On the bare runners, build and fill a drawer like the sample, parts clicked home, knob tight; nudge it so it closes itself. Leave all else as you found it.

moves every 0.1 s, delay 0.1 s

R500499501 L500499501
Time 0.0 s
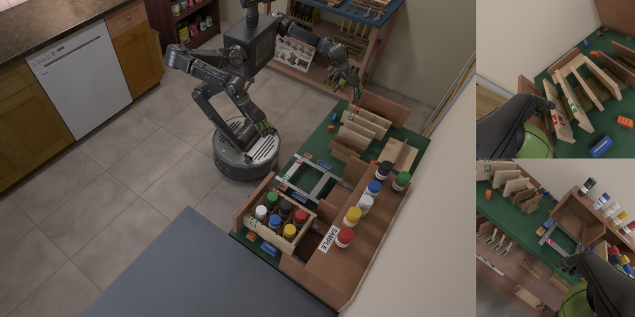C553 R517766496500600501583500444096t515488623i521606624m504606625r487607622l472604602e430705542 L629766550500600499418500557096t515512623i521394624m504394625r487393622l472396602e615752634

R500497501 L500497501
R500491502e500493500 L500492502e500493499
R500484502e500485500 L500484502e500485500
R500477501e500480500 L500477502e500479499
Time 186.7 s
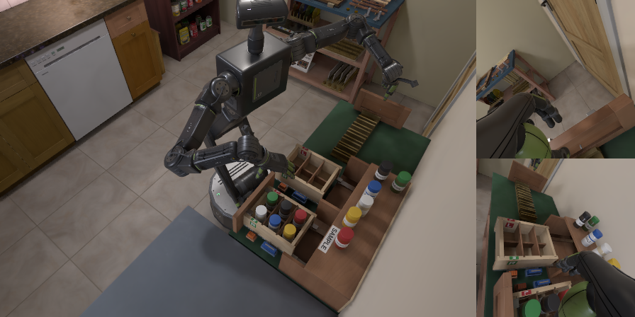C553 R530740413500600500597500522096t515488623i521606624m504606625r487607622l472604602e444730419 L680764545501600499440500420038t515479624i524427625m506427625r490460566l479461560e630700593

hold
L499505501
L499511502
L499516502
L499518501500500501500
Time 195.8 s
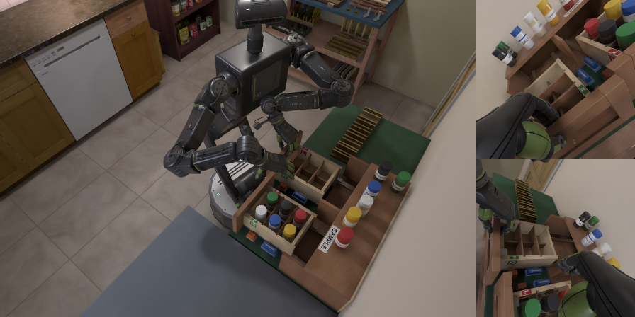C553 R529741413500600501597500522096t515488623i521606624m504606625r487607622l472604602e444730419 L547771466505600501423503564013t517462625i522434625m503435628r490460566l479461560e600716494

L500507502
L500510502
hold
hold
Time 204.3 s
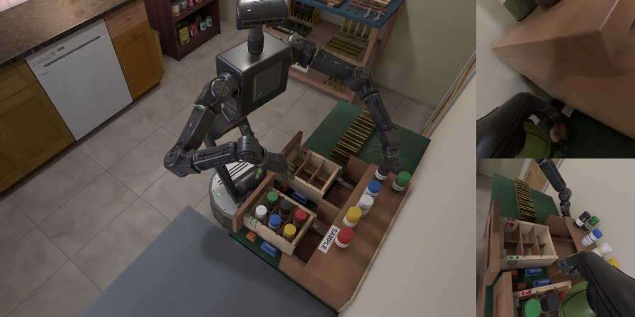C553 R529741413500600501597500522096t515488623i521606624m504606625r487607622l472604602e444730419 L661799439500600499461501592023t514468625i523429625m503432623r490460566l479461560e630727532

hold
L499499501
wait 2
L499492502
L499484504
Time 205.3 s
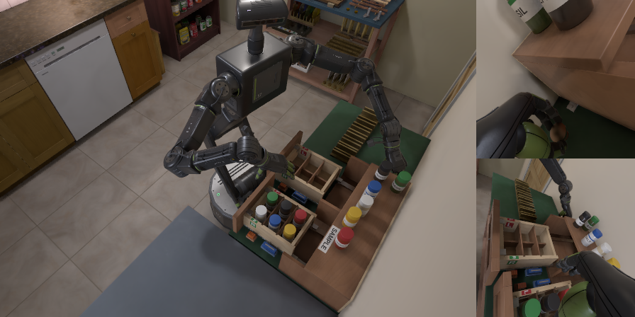C553 R529740413500600501597500522096t515488623i521606624m504606625r487607622l472604602e444730419 L659789450500600499461501592023t514468625i523429625m503432623r490460566l479461560e635720545

L496483550
L495482549
L495483547
L496485542
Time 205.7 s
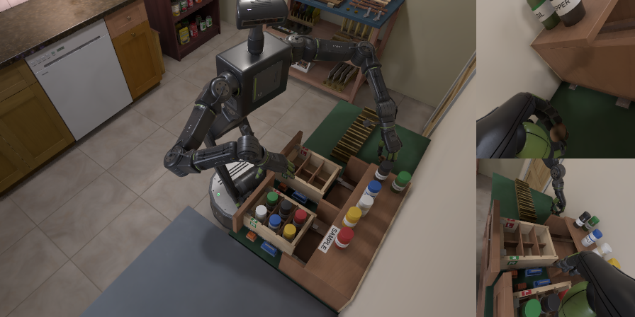C553 R529740413500600501597500522096t515488623i521606624m504606625r487607622l472604602e444730419 L658782470499600499461501592023t514468625i523429625m503432623r490460566l479461560e637715567

L497488531
L498492521
L499496510
L499498503500500500500
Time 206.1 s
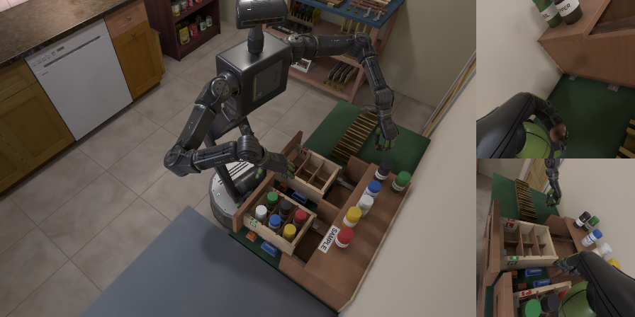C553 R530740413500600500597500522096t515488623i521606624m504606625r487607622l472604602e444730419 L657779480499600499461501592023t514468625i523429625m503432623r490460566l479461560e636713577

L499499500
hold
B499500500
B493499496
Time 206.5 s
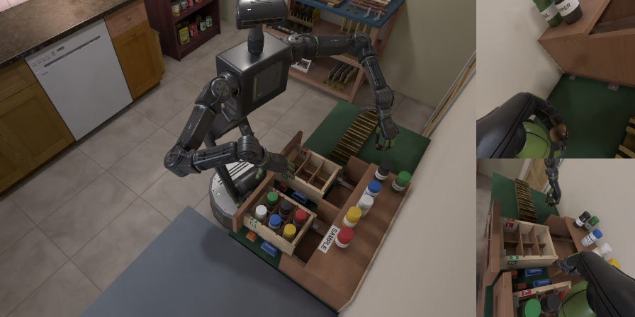C553 R530741413500600501597500522096t515488623i521606624m504606625r487607622l472604602e444730419 L657779480499600499461501592023t514468625i523429625m503432623r490460566l479461560e636713577

B480496489
B466494481
B454492475
B445491471
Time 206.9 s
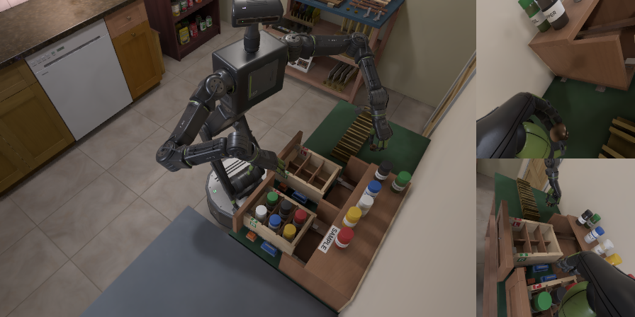C553 R514741420500600501598500517096t515488623i521606624m504606625r487607622l472604602e427729431 L644779481499600499466501594023t514468625i523429625m503432623r490460566l479461560e628713580

B440490468
B440490468
B443491470
B451493473
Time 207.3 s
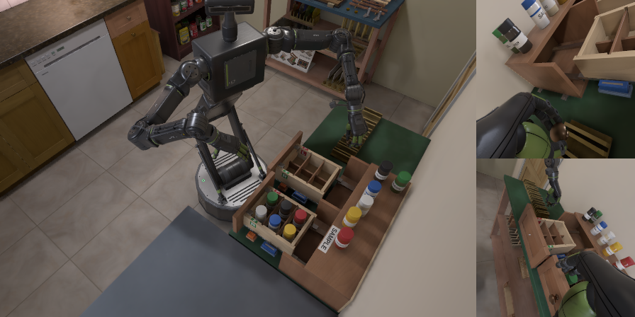C553 R482740438500600500600500508096t515488623i521606624m504606625r487607622l472604602e399730455 L618778486499600499475501597023t514468625i523429625m503432623r490460566l479461560e612713584

B461494478
B474495485
B487498494
hold
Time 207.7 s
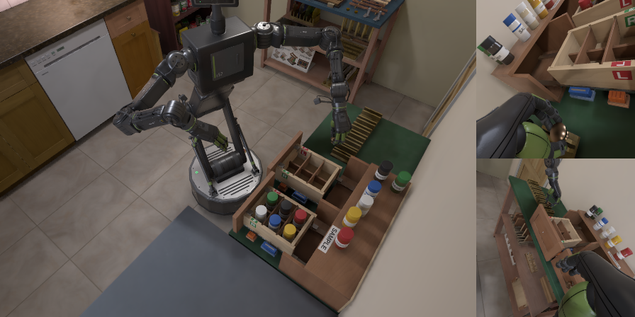C553 R468740448501600500600499503096t515488623i521606624m504606625r487607622l472604602e386730469 L606778489500600499480501598023t514468625i523429625m503432623r490460566l479461560e604713587

hold
hold
hold
hold
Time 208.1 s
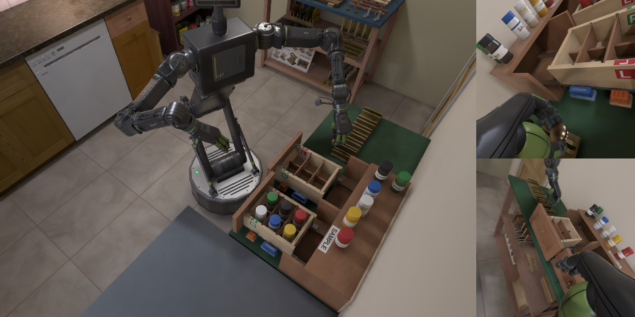C553 R470741446500600501600500504096t515488623i521606624m504606625r487607622l472604602e387730468 L608780488499600499479501598023t514468625i523429625m503432623r490460566l479461560e605713587

hold
hold
hold
hold
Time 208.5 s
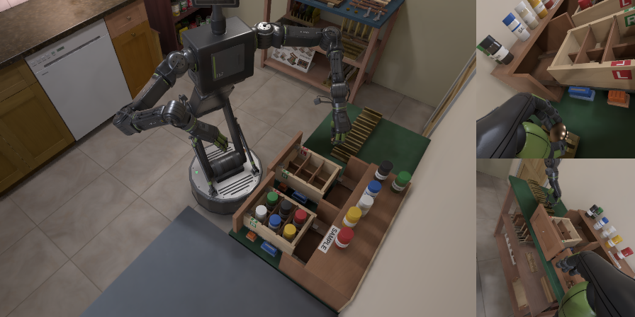C553 R469740447500600500600500503096t515488623i521606624m504606625r487607622l472604602e387730469 L607779489499600499479501598023t514468625i523429625m503432623r490460566l479461560e605713587

R508500502 L496499503498499499500
R517502505 L489497507495497497500
R530504508500499500500 L482497512491495495500
R541506510500498500500 L475497514488494494500
